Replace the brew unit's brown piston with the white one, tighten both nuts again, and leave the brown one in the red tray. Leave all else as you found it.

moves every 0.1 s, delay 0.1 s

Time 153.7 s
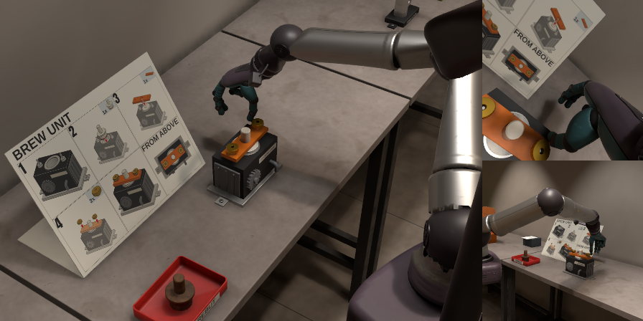C541 R499755586500600500410500544053t516514624i524583626m507582625r490540566l479539559e601686536

R518498476t499497500e520488490
R500500472e504486492
R486500474t500498500e491488495
R473500485t503500501e478497503
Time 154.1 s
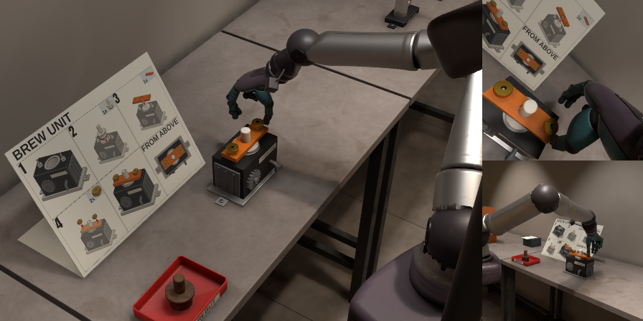C541 R505755580500600500410500544057t512510624i524583626m507582625r490540566l479539559e608683533

R465499501t504503501
R474499521t505508501
R492499535t501514500
R518500529t497512500
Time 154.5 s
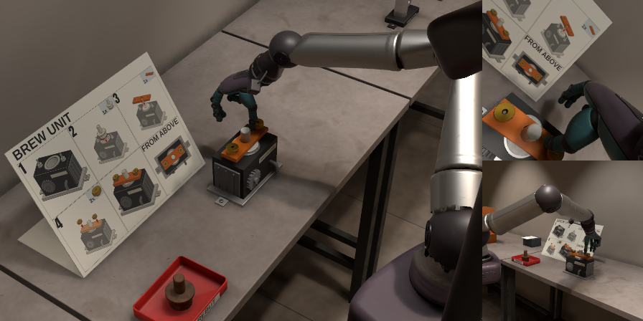C541 R495755580500600500410500544059t521508625i524583626m507582625r490540566l479539559e601683535

R535499511t496504500
R532499489t498498500
R519499476e520488490
R500500472e505488492
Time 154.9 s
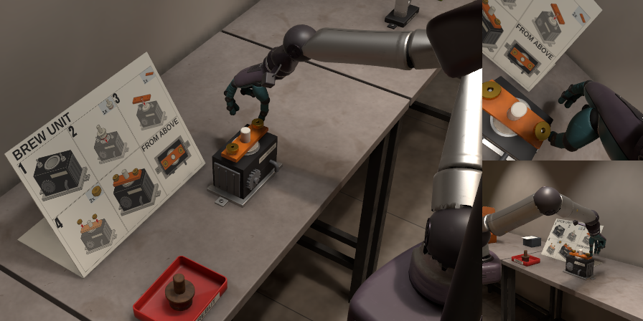C541 R505755584500600500410500544054t515513625i524583626m507582625r490540566l479539559e606685535

R486500475t500498500e492490496
R472499486e478498503
R465499501t503503500
R474499521t504508500
